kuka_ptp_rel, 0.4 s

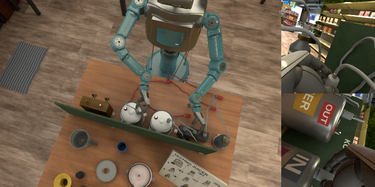R joints 94 15 -112 80 -1 -55 37, 709 -70 990, 82 -46 -34, 52 85 11, 17, tips 12 36 122, 21 68 126, 1 68 127. L joints 47 29 -42 71 -25 -49 146, 729 325 914, 87 -23 -43, -30 -95 -11, 16, tips 15 -32 124, 22 -62 126, 2 -62 128. Torso joints 298. Base. Camera 1039 121 2409, -30 -14 -94, -29 96 -5

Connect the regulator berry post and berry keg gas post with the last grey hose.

R: PTP_REL {A1 -0.57, A2 -1.10, A3 0.16, A4 -1.69, A5 -0.03, A6 0.48, A7 -0.04}
R: GRIP(16.9)
R: SET_thumb({thumb_x -9.6, thumb_y -42.3, thumb_z 25.2})
R: SET_index({index_x 1.3, index_y 39.8, index_z 19.2})
R: SET_middle({middle_x -3.7, middle_y 25.4, middle_z 11.2})
L: PTP_REL {A1 -0.16, A2 -0.07, A3 0.03, A4 -0.34, A5 -0.25, A6 0.30, A7 0.27}
L: GRIP(5.0)
L: SET_thumb({thumb_x -7.3, thumb_y 53.0, thumb_z 32.8})
L: SET_index({index_x 2.8, index_y -37.6, index_z 20.1})
L: SET_middle({middle_x -2.8, middle_y -29.3, middle_z 15.7})
